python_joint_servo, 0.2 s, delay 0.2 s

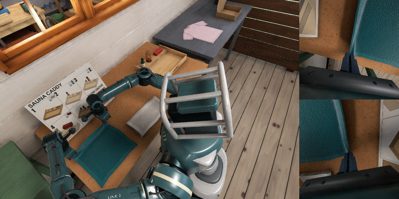R joints 97 5 -93 68 95 -89 -18, 524 22 58, 5 -1 -100, 99 -16 5, 3. L joints 108 39 -112 76 105 -80 -67, 566 260 57, 6 -1 -100, -98 17 -6, 3. Torso joints 248. Base. Camera 31 331 883, 29 -54 -79, -91 -41 -5
right.servo_j([1.695, 0.082, -1.624, 1.179, 1.655, -1.562, -0.310])
right.gripper.move(0.003)
left.servo_j([1.878, 0.678, -1.950, 1.318, 1.825, -1.404, -1.164])
left.gripper.move(0.003)
torso.move(0.248)
base.move(0.000, 0.000, 0.000)

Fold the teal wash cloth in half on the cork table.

right.servo_j([1.753, 0.114, -1.591, 1.350, 1.664, -1.600, -0.170])
right.gripper.move(0.000)
left.servo_j([1.977, 0.793, -1.956, 1.508, 1.817, -1.421, -1.091])
left.gripper.move(0.000)
